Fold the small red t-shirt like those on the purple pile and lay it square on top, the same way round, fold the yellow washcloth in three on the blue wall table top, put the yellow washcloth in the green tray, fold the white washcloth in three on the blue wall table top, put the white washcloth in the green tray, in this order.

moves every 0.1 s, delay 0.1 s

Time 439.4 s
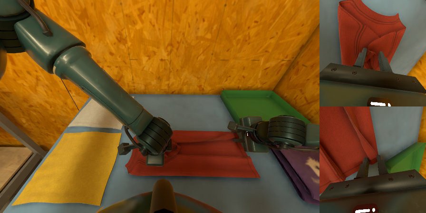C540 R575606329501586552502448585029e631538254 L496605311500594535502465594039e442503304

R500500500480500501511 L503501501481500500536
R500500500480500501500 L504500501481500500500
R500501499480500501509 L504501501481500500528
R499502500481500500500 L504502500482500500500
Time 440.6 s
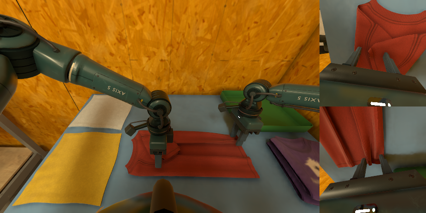C540 R575608324499599483502517599033e620532277 L497608305500599483502517599060e432516309

R500500485500500500495 L498500476499500500493
R500500485 L498500478
R499499486 L498498479500500500496
R500493488 L499493481501500500500
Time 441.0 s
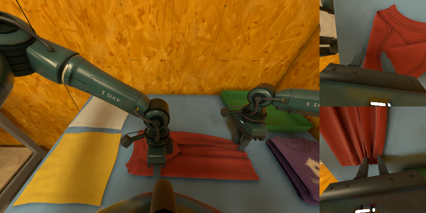C540 R574608318499599483502517599026e622532273 L496608295500598482502518598044e432515309

R500485492502500500506 L500487485502500500496
R500475496504500500500 L500478490504500500500
R500468498506500499513 L499470495506500500500
R500466500507500499500 L500467499507500500500e496472485
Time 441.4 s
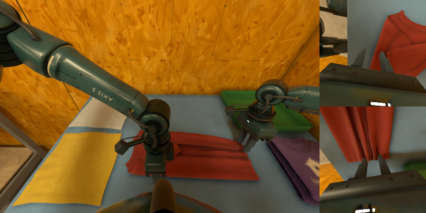C540 R574601315499599487502513599036e624531268 L496601290500599487502513599040e432509307

R500468502508500500500 L500468501507500500500
R500476502507500500500 L500475502507500500500
R500483502506500500500 L500482502507500500500
R499491502504500500500 L500491502
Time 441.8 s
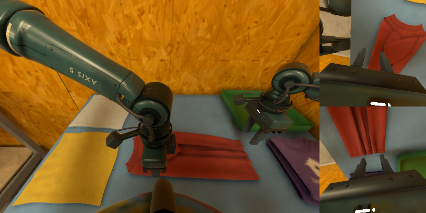C540 R575589315500600498502502600040e627529263 L496588290500600497502502600040e430499301

R500497501
hold
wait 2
R499500502 B499500499
R497500504500499500500 B498500496
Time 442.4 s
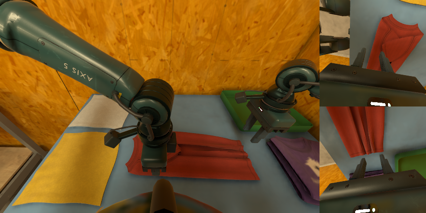C540 R574587316500600500502500600040e627529262 L496587291500600500502500600040e430497299

R494500507500498500500 B497499493
R492500509500498500500e494491511 B497499490
R491500511500498500500e492492514 B496499487
R489500513500497500500 B495499485
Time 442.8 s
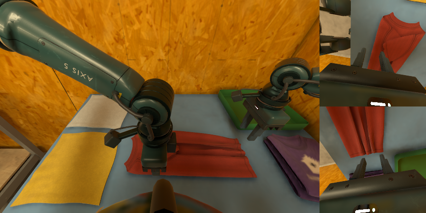C540 R572587318500600500500500600040e625527265 L496587291500600500502500600040e430497299

R486501514500496500500 B494499483
R485500516500496500500 B494499481
R484499517500496500500 B493498479
R483500518500496500500 B492498478
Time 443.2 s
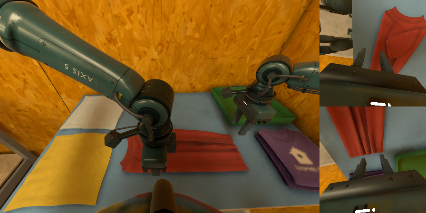C540 R567588324500600500495500600040e621525272 L496587290500600500502500600040e430497299

R481500518500495500500 B492498477
R480500518500495500500 B492499476
R479500519501495500500 B492499476
R480500518501495500500 B492498476
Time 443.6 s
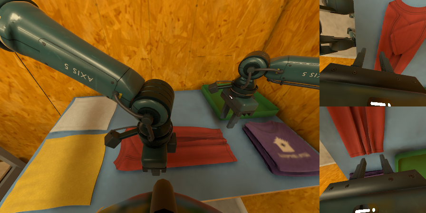C540 R559587332500600500488501599040e615524281 L496587290500600500502500600040e430497299

R480500517500495500500 B493498477
R481500516500496501500e481496517 B493498477
R481500515500496500500 B493499479
R483499513501496500500 B493499481
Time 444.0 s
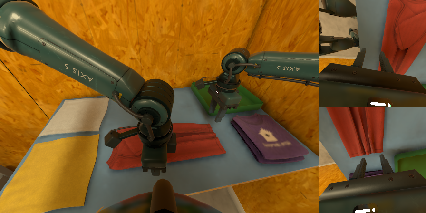C540 R551588339500600500481500598040e607523289 L496587290500600500502500600040e430497299

R484500512500496500500 B494499482
R487500510500497500500 B495498484
R488500509500497500500 B496499487
R491500507 B496499490
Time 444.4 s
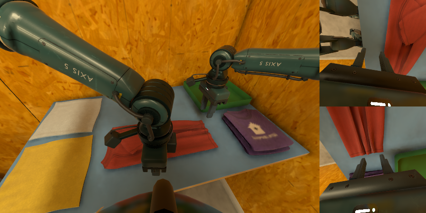C540 R544587344500600500476500597040e600522295 L496587290500600500502500600040e430497299

R493500504 B497500493
R496500502500499500500 B499500496
hold
hold
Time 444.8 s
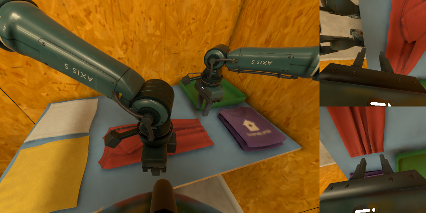C540 R541587346500600500474500597040e597522297 L496587291500600500502500600040e430497300

hold
hold
R500501501500502500500 L503500503500502500500
R500501501500505500500 L506500508500504500500
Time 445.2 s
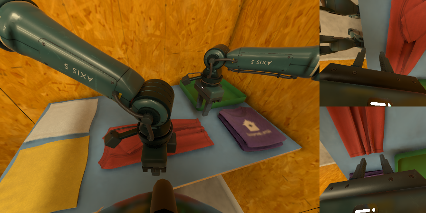C540 R541587346500600500474500597040e597522297 L496587291500600500502500600040e430497299

R500502502500509499500 L509500512501507501500
R499503502499512499500 L511500515501509501500
R499504503499515499500 L515501519501512501500
R500505503499517498500 L518501522501514501500
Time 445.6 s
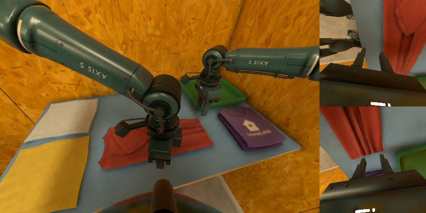C540 R541588347501600499488501599040e596522297 L500587296499600501513500599040e433499301

R500505503499518498500 L520501523502515501500
R499505503499518499500 L519501522502515501500
R499505503500518499500 L519502521502515501500
R500505503500518498500 L519503520502515501500
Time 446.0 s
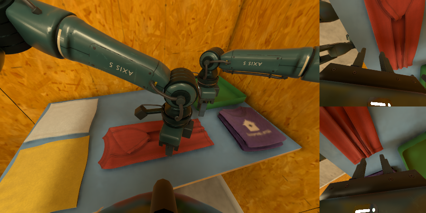C540 R540590348503600497514503599040e594523299 L508588305498600503534498594040e439503304

R499505503499518498500 L520503519502515501500
R499505503499518498500 L519503518502515501500
R499504504499518498500 L520503517501515501500
R499504504500518499500 L520503516501515501500
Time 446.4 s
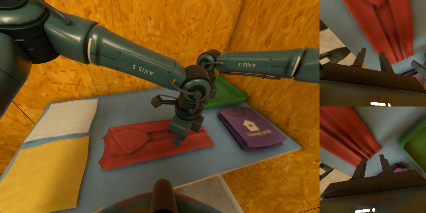C540 R540593349505600495539503592040e591524300 L516589313497600506554497584040e446508306

R499505503500518499500e494498503 L520503514502515501500
R499505503499519498500 L520504513502515501503
R499504503499518498500 L520504511502515501500
R499505503499518499500 L520504511502515501500
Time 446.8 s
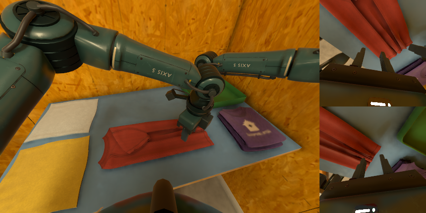C540 R540595351505600492562503578040e589524302 L525591319497600508571497571043e454512308

R500505503500518499500 L520505509501515501500
R499505503500518498500 L521505508501515501500
R499505504499518498500 L520507507501515501500
R499505504499518499500 L520508506502515502500
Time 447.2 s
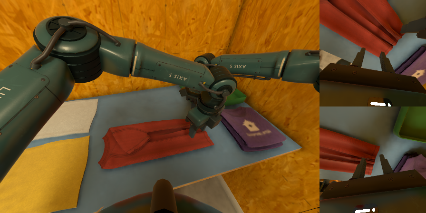C540 R539597352505599490580502560040e587525303 L533593322497599510584497554043e462517307

R499505503499519499500 L520510506501515502500
R499505503499518498500 L520511506501515502500
R499504503500515498500 L516510506501513501500
R499503502500513499500 L514509504501511501500
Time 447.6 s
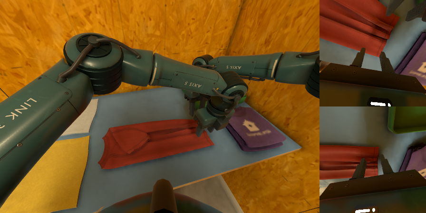C540 R539599353504599487593501536040e584526304 L541597325496599512594499534043e470522306

R499502501500510499500 L510506503501508501500
R500502501500507499500 L508505502501505501500
R500501501
R500500501500501500500 L501501500500501500500
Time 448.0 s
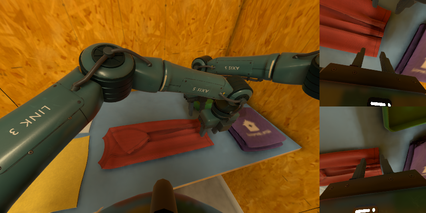C540 R539600354504599487597499524040e583527305 L545600326496599514597500524043e475526304

hold
hold
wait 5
R500505499 L500506500
R499511498 L499512500
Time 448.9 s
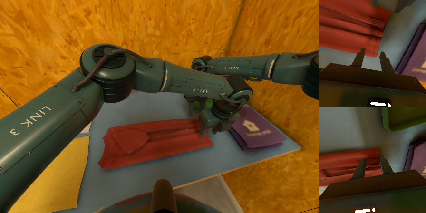C540 R539600354504599487597499524040e583527305 L545600326497599514597500524043e476526304

R499517497 L498517500
R498517497 L498518501
R499517497 L498518501
R499515498 L498515501
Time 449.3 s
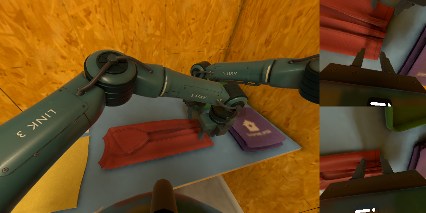C540 R538605353504599487597499524040e583529305 L545606326496599514597500524043e476529305

R500511499 L499512500
R499508500 L499509500e498510502
R500505501 L500505500500500500497e498510502
R500503500 L500503500500500500509e500506501
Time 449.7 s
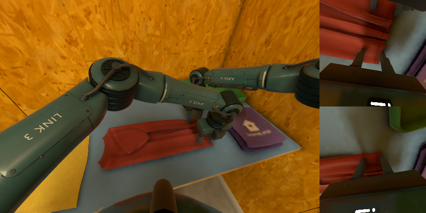C540 R538610353504599487597500524040e583532306 L544611326497599514597500524043e476533305

Le500502500
L500503500
hold
hold
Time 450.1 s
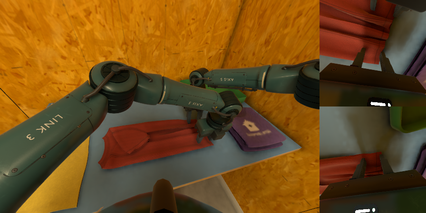C540 R538611353504599487597500524040e583532306 L544611326497599514597500524042e475534306

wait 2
R499502500499500500495 L499503500500500500493
R498502500499500500490 L498502500500500500490
R497502500500500500500 L497502499500500500490
R498502499500500500493 L496503499500500501490
R497502499 L496503499
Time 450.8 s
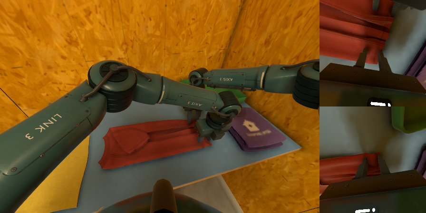C540 R537611353503599487597500524030e582532306 L544611326497599514597499524032e475534306

R497502499500500500494 L495502500499500500490
R497502499 L495503500
R497502499500500499491 L496503499500500500491
R496502499500500499491 L496502499500500501491
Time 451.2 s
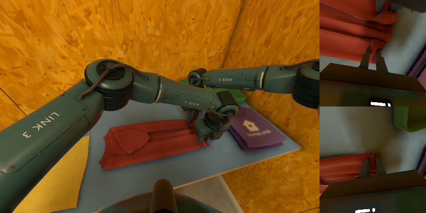C540 R536611352503599487597500524018e582532306 L542611326497599514597499524018e473533307

R497502499499500500495 L496503499500500501495
R498502499 L496503499500500501495
R498502499500500500500
hold
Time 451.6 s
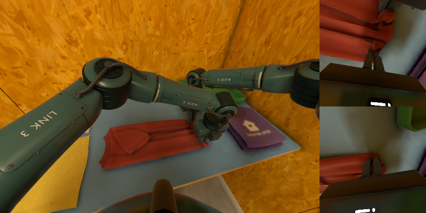C540 R535611352503599487597500524006e581532307 L541611325497599514597500524007e472533307

hold
hold
R499499501 L498500500
R499497503 L498497500
R497492506 L498493500
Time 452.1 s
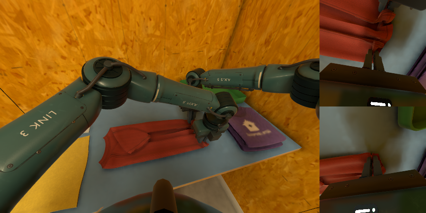C540 R534610352503599487597500524006e581532307 L541611325497599514597500524006e472532307

R496488508 L498489500
R495484509500500499500 L497484499500500498500
R494482509500500497500 L496482498500500497500
R492481508501500496500 L494481498501500497500
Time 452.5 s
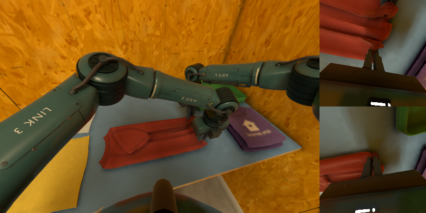C540 R533606355504599487597500524006e578531307 L540607325497599514597499524006e470530308

R491481507501500496500e483488502 L494481498501501497500
R490481503501500495500 L492481498501500496500
R489481500501500495500 L490481498501500495500
R489481499502500495500 L489481497501500495500
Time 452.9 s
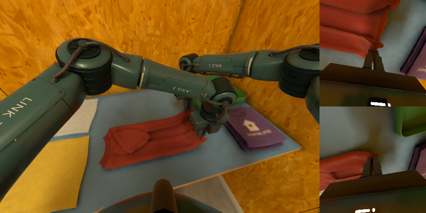C540 R529598357509599488597494524006e572526308 L537598324502599515597494524006e463524309

R488481499502500495500 L488482497501500495500
R486483497501500494500 L487484496501500494500
R485485497501500494500 L485485496501500494500e473486500
R485487497502500493500 L484486496501500494500
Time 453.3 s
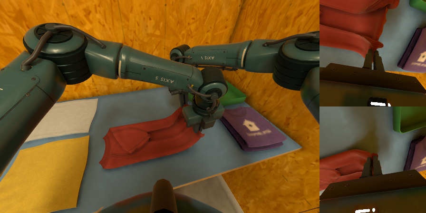C540 R524590357517598490596486523006e565521308 L532591323510598517596486524006e453519310

R485488497502500493500 L484487496501500494500
R485490497502500494500 L485490496501500494500
R486492497501500495500 L487493497501500495500
R490495497501500496500 L491495497501501496500
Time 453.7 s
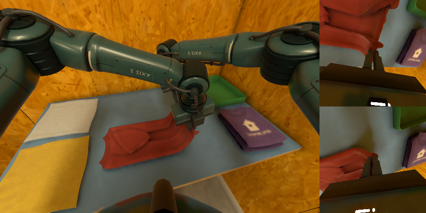C540 R518585355526596492594477523006e557519308 L525585322519596519594477523006e442515309

R493497498501500497500 L493497498
R496499499 L496499499500500499500
hold
R500500500 L500500500
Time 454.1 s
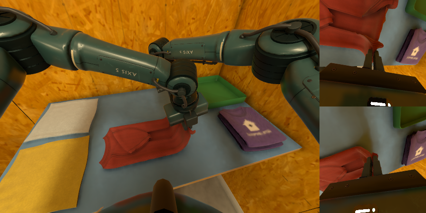C540 R514583354530595493593472523006e553518308 L522584321523595520594473523006e437514309

hold
hold
B499503500
B498508500
B497514500
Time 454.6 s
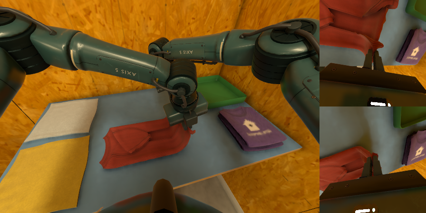C540 R514583354530595493593473523006e553518308 L522584321523595520594473523006e437514309

B495520500
B493525500
B492528500
B492532500
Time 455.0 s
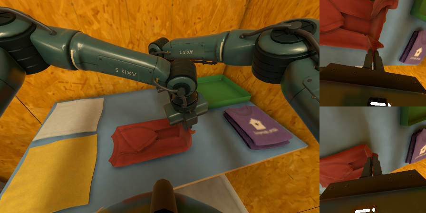C540 R514583354530595493593472523006e554518308 L522584321523595520594473523006e438514309

B491535500
B491537499
B490538499
B490537500
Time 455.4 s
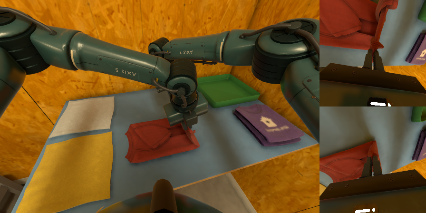C540 R514583354530595493593472523006e555518308 L522584321523595520593473523006e439514309

B490536500
B491534500
B492532500
B493529500
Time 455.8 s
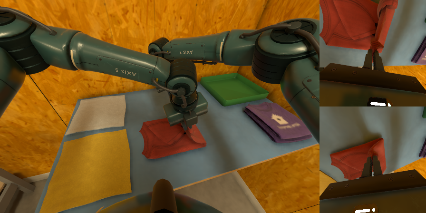C540 R514583354530595493593472523006e555518308 L522584321523595520593473523006e438514309

B494524500
B495519500
B497513500
B498507500
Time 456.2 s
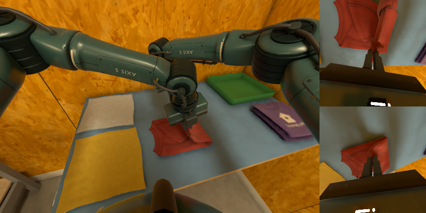C540 R514583354530595493593472523006e554518308 L522584321523595520593473523006e437514309

hold
hold
hold
hold
